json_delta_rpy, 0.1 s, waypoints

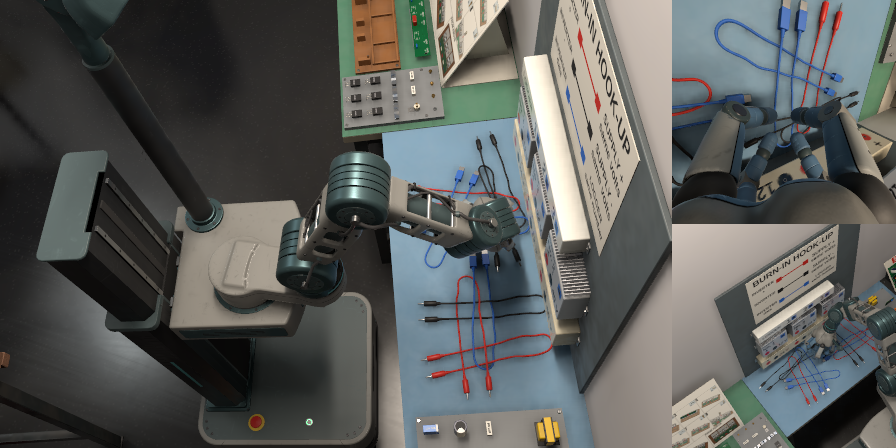R 563 106 85, 0 45 -89, 71 62 32, 32, tips 0 -25 157, 26 0 158, 0 26 158, -26 0 158. Base. Camera 469 -580 1377, -15 48 -87, 99 3 -16

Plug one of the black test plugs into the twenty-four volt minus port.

{"arm": {"position": {"x": 5.0, "y": 0.1, "z": -10.0}, "grip": 0.19, "thumb": {"thumb_x": 0.0, "thumb_y": 1.0, "thumb_z": 0.0}, "index": {"index_x": -1.0, "index_y": 0.0, "index_z": 0.0}, "middle": {"middle_x": 0.0, "middle_y": -1.0, "middle_z": 0.0}, "ring": {"ring_x": 1.0, "ring_y": 0.0, "ring_z": 0.0}}, "base": {"forward": -0.1, "left": 0.0, "turn_left": 0.0}}
